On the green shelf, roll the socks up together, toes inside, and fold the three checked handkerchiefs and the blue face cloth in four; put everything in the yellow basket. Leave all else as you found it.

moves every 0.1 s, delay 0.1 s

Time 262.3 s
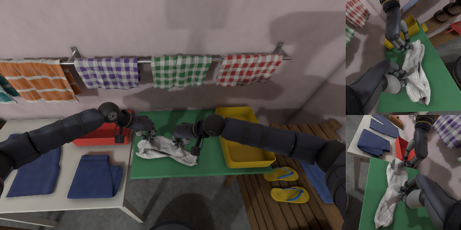C550 R510649334500600500412500548000t515547621i524555625m503557625r487551622l472553609e605590293 L473649342500600500405500468000t518453621i524441626m504446624r487449621l472446609e392588284 E500550

R490504498 L490503499e494495497
R494507498 L493506500
R498509498 L497509500
R502511498e500501499 L502511500
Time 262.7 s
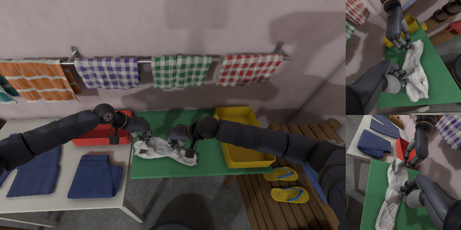C550 R507651333500600500412500548000t515547621i524555625m503557625r487551622l472553609e602592294 L469651342500600500405500468000t518453621i524441626m504446624r487449621l472446609e390587282 E500550

R504512499 L505512500
R507512500 L507512500
R508511499 L508511500
R509510500 L509510500
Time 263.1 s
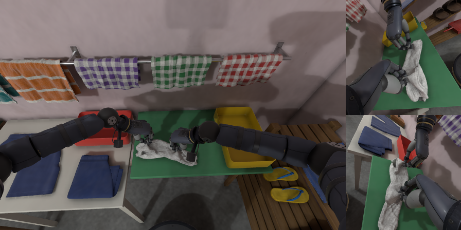C550 R508657333500600500412500548000t515547621i524555625m503557625r487551622l472553609e602593292 L471656342500600500405500468000t518453621i524441626m504446624r487449621l472446609e392590283 E500550

R510510501 L510511500
R510511501 L510511500
R510511500 L510510501
R510510500 L510509501
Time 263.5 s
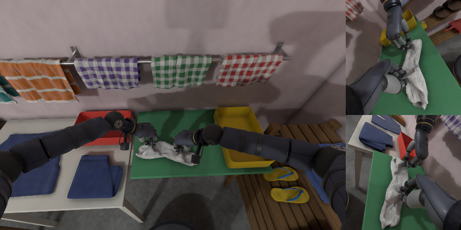C550 R513661333500600500412500548000t515547621i524555625m503557625r487551622l472553609e604593290 L475661342500600500405500468000t518453621i524441626m504446624r487449621l472446609e396593284 E500550

R510510500 L509510500
R508510500 L509511500
R507511500 L507511500
R505512500 L504511500
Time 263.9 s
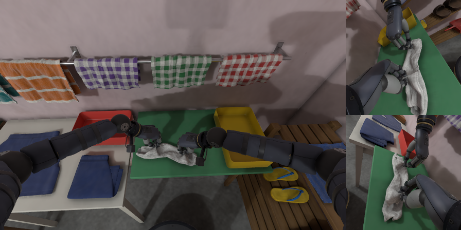C550 R517666333500600500412500548000t515547621i524555625m503557625r487551622l472553609e606594288 L479666342500600500405500468000t518453621i524441626m504446624r487449621l472446609e400595285 E500550

R502512500 L501511500
R499509500 L500510500
R498507500 L499507500
L499504500
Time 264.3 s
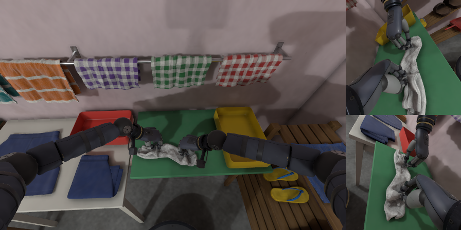C550 R518671334500600500412500548000t515547621i524555625m503557625r487551622l472553609e606595288 L480670342500600500405500468000t518453621i524441626m504446624r487449621l472446609e402598285 E500550

hold
hold
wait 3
R501500500t504525487m501490496 Lt501479489i496519492m500506497
Rt503515493i497488495m501493497r500502500l500502500 L499500499t500482492i496517494m500505498
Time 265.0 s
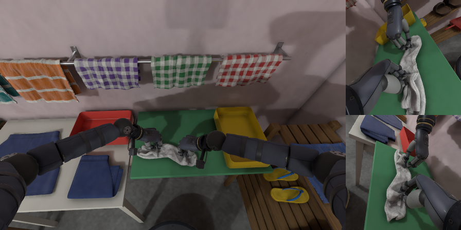C550 R517671333500600500412500548000t515547621i524555625m503557625r487551622l472553609e605596288 L480671342500600500405500468000t518453621i524441626m504446624r487449621l472446609e402598285 E500550

R501500499t501499500i497497498m501498499r500505500l500505500 L498500499t500488495i497514495m500503499r500498500l500499500
R502500499t500488503i498503500m501502500r500508500l500508500 Lt499502500i499506498m500498500r500494500l500495500
R502501499t501485504i498504500m500503500r500508500 L498500499t498512503i499501499m500495501r500492500l500493500
R502501499t501485503i499504500m500504500l500506500 L498500499t498514503i499500499m500494501r500492500
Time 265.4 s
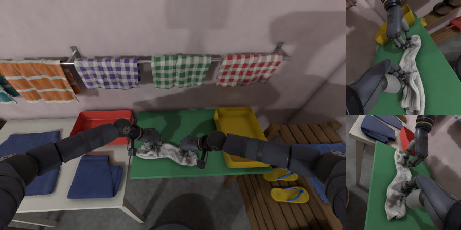C550 R518671333500600500412500548001t515541623i521557625m504558625r487557622l472559609e606596287 L479671342500600500405500468000t517455621i521441626m504445624r487446621l472444609e402598285 E500550

R502500498t500492501i500504500m500504500r500504500l500505500 L498500499t498515503i500496500m501493501r500493500l500493500
R502500498t500497500r500503500 L498500499t499508501
R502500499t500499499i500503500m500503500r500504500l500504500 L498500499i500496500m500496500r500496500l500495500
R502500499t500498500i500503500m500503500r500504500 L498500500t500502500i500496500m500497500r500497500l500496500
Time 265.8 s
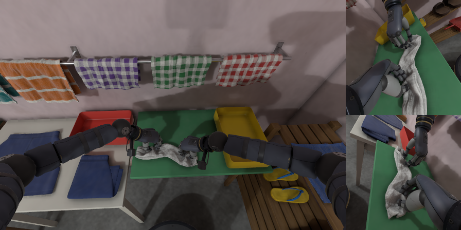C550 R519672333500600500412500548016t515531625i521562625m504562625r487562622l472565609e606596287 L478671342500600500405500468017t515470625i521438625m504437625r487438621l472436609e401598284 E500550

R502500499t500497500i500504500m500504500r500504500l501503500 L498500500t500503500i500496500m500497500r500496500l500496500
R502501499t500496500i500504500m500504500r500503500l501503500 L498500499t500503500i500496500m500497500l500497500
R502501499t500496500i500504500m500504500r500503500l500504500 L498500499t500504500i500497500m500497500r500496500l500497500
R502500499i500503500r500503500 L498500499t500504500i500497500m500497500r500497500l500497500
